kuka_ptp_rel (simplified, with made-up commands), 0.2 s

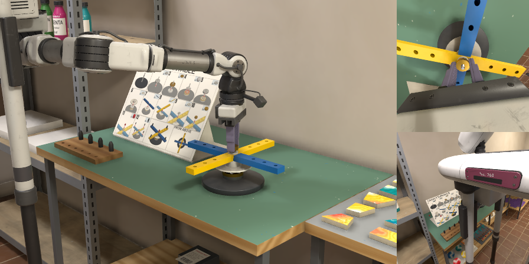R joints 96 95 -100 80 96 -80 -134, 570 -501 114, 1 -1 -100, -89 -45 0, 28. Torso joints 687. Base. Camera -508 -1526 603, 65 70 -29, 73 -68 -2

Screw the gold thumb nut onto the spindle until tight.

PTP_REL {A1 -0.07, A2 0.11, A3 -0.22, A4 0.03, A5 0.01, A6 0.09, A7 12.35}
GRIP(16.3)
